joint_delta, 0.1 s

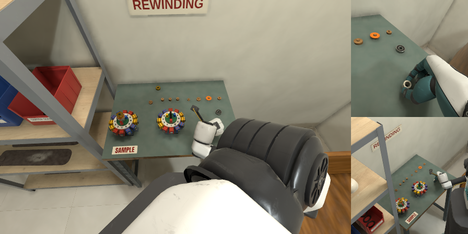R joints -35 27 113 -19 -81 132, 216 -463 830, 33 -10 -94, -28 -96 1, 7, tips 15 30 124, 15 61 125, 6 44 74, -10 40 66, -21 39 59. Torso joints 436. Base. Head -45 55. Camera 40 -55 1528, 40 -40 -82, -71 -71 0

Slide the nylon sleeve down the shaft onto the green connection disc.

R476564598548425506493t502517495i503485495m500500497r500500497l500500497 B500500500
